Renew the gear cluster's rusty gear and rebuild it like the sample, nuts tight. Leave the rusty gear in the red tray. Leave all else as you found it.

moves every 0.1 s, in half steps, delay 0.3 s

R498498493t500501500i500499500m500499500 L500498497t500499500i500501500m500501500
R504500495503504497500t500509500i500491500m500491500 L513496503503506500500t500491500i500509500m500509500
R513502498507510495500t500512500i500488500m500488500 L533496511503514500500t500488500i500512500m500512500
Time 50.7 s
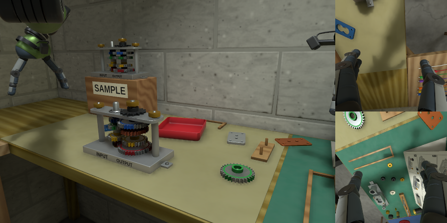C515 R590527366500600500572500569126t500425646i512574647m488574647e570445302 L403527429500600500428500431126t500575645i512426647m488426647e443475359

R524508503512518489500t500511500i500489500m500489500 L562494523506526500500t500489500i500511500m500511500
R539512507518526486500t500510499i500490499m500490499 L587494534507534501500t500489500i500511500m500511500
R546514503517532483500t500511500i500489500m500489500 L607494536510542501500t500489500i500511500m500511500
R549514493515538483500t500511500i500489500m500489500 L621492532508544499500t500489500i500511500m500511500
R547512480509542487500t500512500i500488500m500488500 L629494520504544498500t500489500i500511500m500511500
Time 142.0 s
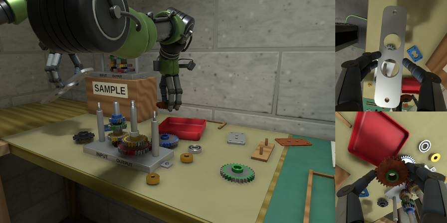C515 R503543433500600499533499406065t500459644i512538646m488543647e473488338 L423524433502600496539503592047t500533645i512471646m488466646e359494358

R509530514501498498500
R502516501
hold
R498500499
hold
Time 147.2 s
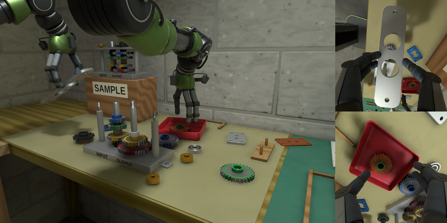C515 R515554437500600500537500407086t500448645i512552647m488551647e480483345 L423524433502600496539503592047t500533645i512471646m488466646e359494358

R523500438t500512487i500487485m500488486
R521500436499498502500t500512491i500489489m500489490
R523500438t500502499i500497498m500501500
R523502438t500505497i500498500m500497499
R522502439t500503499i500496499m500496499
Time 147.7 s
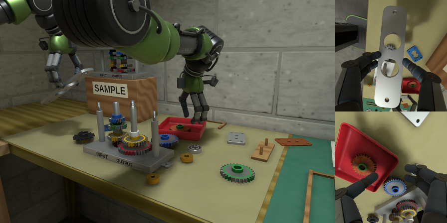C515 R519554425500600500537500407049t500467632i512533634m488532633e479487338 L423524433502600496539503592047t500533645i512471646m488466646e359494358

R522502439i500498498m500498498
R520502438i500499498m500497499
R523502438500498500500t500504499i500496498m500496499
R523500438t500510496i500491497m500491497
R522500439t500502499i500498499m500498499
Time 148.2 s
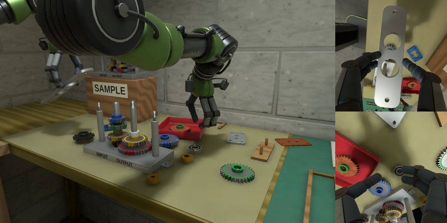C515 R524555412499600500538500408038t500473629i512528631m488528631e477490330 L423524433502600496539503592047t500533645i512471646m488466646e359494358

R520502438t500497502i500501501m500501501
R522502439t500494503
R523502438m500502501
R523500438
R523500438
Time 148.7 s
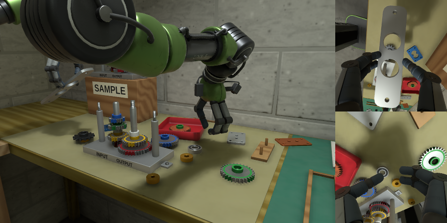C515 R529555400499600500539501408032t500476629i512525630m488524630e475491323 L423524433502600496539503592047t500533645i512471646m488466646e359494358

R520502438498498499500
R522500439
R522502439
R522502439
R519508445
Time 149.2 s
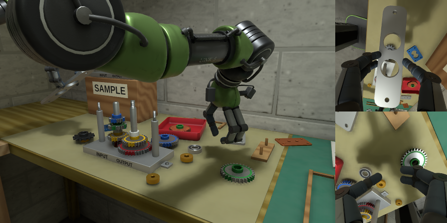C515 R534556387500600500539500408035t500473630i512526631m488525631e473493318 L423524433502600496539503592047t500533645i512471646m488466646e359494358

R517516454
R509520468
R503520484
R500516494
R498514499
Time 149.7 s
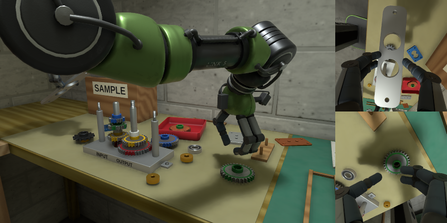C515 R538558375500600500540500408035t500473630i512526631m488525631e472493314 L423524433502600496539503592047t500533645i512471646m488466646e359494358

hold
R498504499
hold
hold
hold
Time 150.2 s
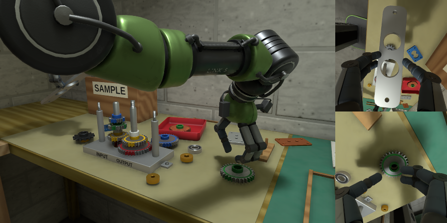C515 R539561374500600500540500408035t500473630i512526631m488525631e472493314 L423524433502600496539503592047t500533645i512471646m488466646e359494358

R501508496502492501500
R502518491502486501500
R504528490500482500500
R505534491501484498500t500501500m500499500
R501538493t500503498i500498499m500498499
R500536494500494500500t500501500i500499500m500499500
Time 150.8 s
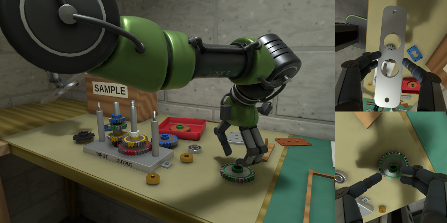C515 R539563373499600500544500410035t500473630i512526631m488525631e473493314 L423524433502600496539503592047t500533645i512471646m488466646e359494358

Rt500503499i500498499m500498499
R498510499t500500501i500499500m500500501
Rt500503501i500496500m500496500
Rm500495500
Rt500503501i500496500
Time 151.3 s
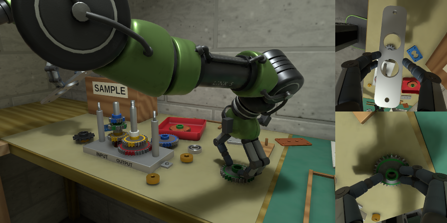C515 R539569373499600500550501413031t500476628i512524630m488524630e476492316 L423524433502600496539503592047t500533645i512471646m488466646e359494358

Rt500503501i500496500m500495500
Rt500503501i500496500m500495500
Rt500503502i500496501
Rt500503502i500501501m500500501
Rt500503501m500501500
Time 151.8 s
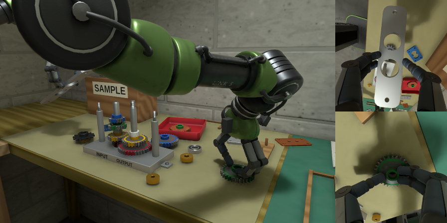C515 R539569373499600501550501413023t500479628i512520630m488518630e476492316 L423524434502600496539503592047t500533645i512471646m488466646e359494358

R498508496t500501500i500498499m500498499
Rt500505497i500493497m500493497
Rt500509494i500489495m500489495
Rt500510494i500489495m500489495
Rt500510495i500490496
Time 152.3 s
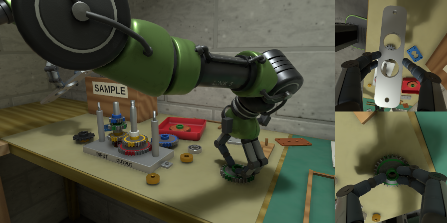C515 R539569373500600501550501413019t500482628i512519630m488517630e476492316 L423524433502600496539503592047t500533645i512471646m488466646e359494358

hold
hold
R498490499
R497474497
R496444499500502500500
R493416502t500508496i500491495m500491495
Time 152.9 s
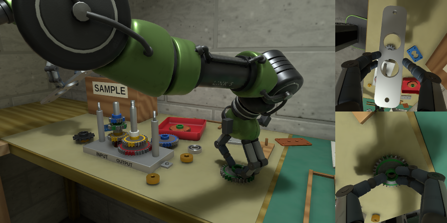C515 R540569373500600500550500413016t500483627i512517630m488515630e476492316 L423524433502600496539503592047t500533645i512471646m488466646e359494358

R481392507t500509496i500490495m500490495
R464384511498504499500
R445386521
R428396527498504499500
R410412535497504500500t500510495i500489494m500491495
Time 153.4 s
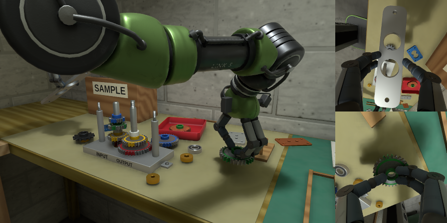C515 R538555373500600500549500413015t500484627i512517631m488515631e473493314 L423524433502600496539503592047t500533645i512471646m488466646e359494358

R398432538497506500500t500506498i500493499m500495499
R392448541497506500500t500494507i500504505m500504505
R421468529t500494506i500504504m500504504
R457484515t500495506i500504504m500505504
R486496504
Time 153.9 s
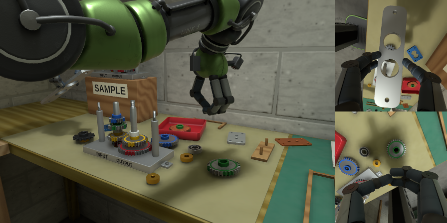C515 R521536380501600498546497411000t500494623i512506626m488504626e465494311 L423524433502600496539503592047t500533645i512471646m488466646e359494358

hold
hold
R514516493t500494500i500506500m500507500
R528532490500502500500t500486500i500514500m500515500 Lt500473492i500516496m500526493
R540548485503504500500t500486500i500515500m500515500
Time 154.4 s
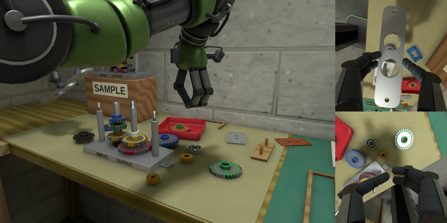C515 R514533383501600497545497411005t500488630i512510631m488510631e461494309 L423524433502600496539503592047t500533645i512471646m488466646e359494358

R547556483503504500500
R551560481503504500500
R554560481503504500500
R553560482503504500500
R550560483503504500500
